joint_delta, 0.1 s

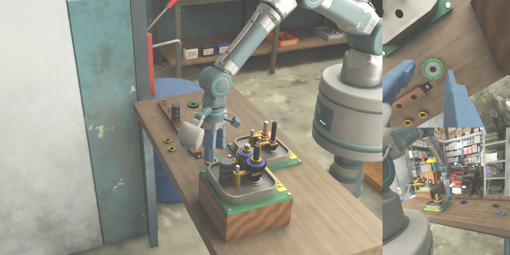R joints -23 55 78 4 43 57, 651 274 842, 5 7 -100, 59 80 8, 65. Torso joints 196. Base. Camera 846 1301 1567, -11 -85 -51, -99 13 0

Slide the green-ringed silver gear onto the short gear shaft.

R500500504500492499500 B500500500
